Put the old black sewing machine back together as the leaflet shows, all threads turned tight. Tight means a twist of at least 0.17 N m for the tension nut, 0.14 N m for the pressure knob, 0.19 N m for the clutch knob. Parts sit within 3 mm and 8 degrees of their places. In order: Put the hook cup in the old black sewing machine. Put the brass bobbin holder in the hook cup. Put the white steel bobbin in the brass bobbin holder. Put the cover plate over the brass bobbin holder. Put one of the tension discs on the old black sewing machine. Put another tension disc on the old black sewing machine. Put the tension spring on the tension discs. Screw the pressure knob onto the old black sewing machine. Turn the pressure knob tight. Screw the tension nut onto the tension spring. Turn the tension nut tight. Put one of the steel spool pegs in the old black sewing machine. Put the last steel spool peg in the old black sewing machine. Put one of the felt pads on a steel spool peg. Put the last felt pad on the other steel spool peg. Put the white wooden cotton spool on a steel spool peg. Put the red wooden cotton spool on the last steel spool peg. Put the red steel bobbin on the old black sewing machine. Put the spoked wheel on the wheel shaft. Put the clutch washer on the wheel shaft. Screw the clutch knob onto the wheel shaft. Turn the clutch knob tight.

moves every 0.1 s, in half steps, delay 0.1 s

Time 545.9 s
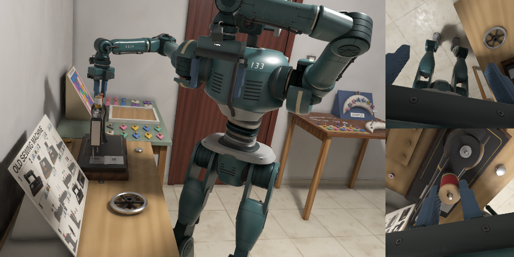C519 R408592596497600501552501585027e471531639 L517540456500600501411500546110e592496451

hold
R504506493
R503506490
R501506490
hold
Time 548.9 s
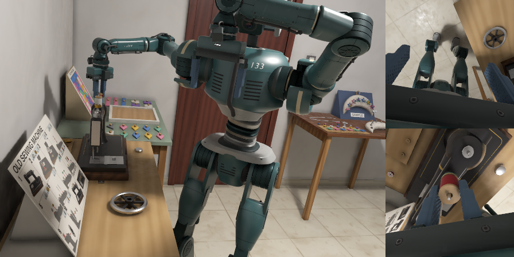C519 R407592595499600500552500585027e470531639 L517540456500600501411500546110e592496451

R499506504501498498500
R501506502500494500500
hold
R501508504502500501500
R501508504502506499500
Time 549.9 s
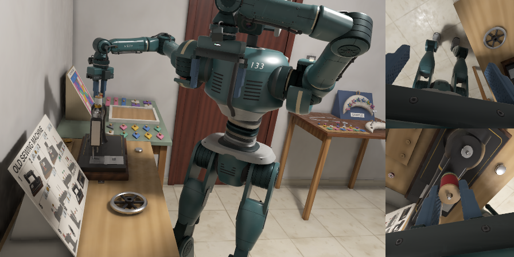C519 R407592595498600500552501586027e470530639 L517540456500600501411500546110e592496451

R502506499501506498500
R501506498501506498500
hold
R499506498499496498500
R497506497498492499500
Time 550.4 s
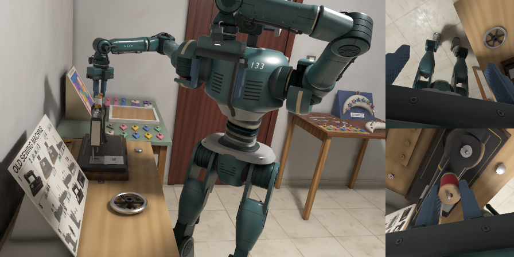C519 R408592595499600501554500584027e470530638 L517540456500600501411500546110e592496451

R497506497500496500500
R496508499500504500500
R496506501500508500500
hold
R497506503499498502500
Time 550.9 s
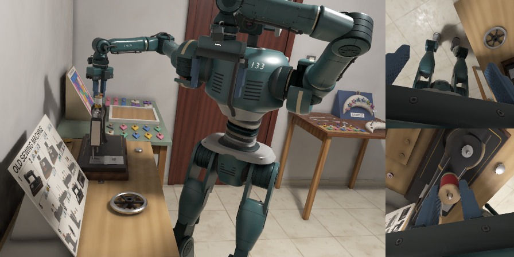C519 R407592595500600501553499585027e469530638 L517540456500600501411500546110e592496451

R497506503499492502500
R498508506
R501506504500502500500
R501506504500508500500
R503508505
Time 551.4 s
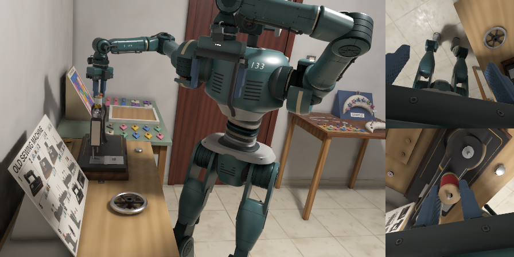C519 R407592595499600500551500586027e470530638 L517540455500600501411500546110e592496451

R505508504502500501500
R506506502502494499500
hold
R502506499501500498500
R502508499501506498500
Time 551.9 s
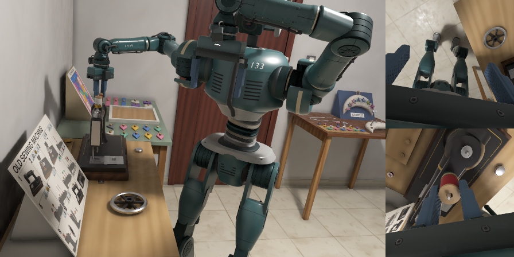C519 R408592596499600501551500586027e470530639 L517540456500600501411500546110e592496451

R501506496
hold
R500506494498496499500
R498506493498494499500
R495506494
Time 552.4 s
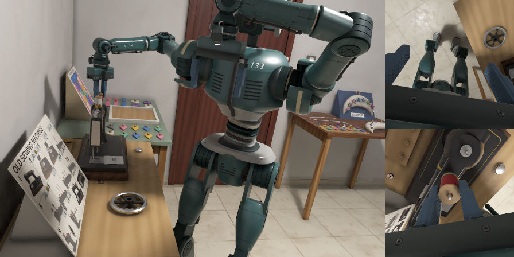C519 R408592595499600501552500585027e470529638 L517540456500600500411500546110e592496451

R495506496498504499500
R493506496498508499500
R492506498499504502500
R494506498499496502500
R494506500498492501500
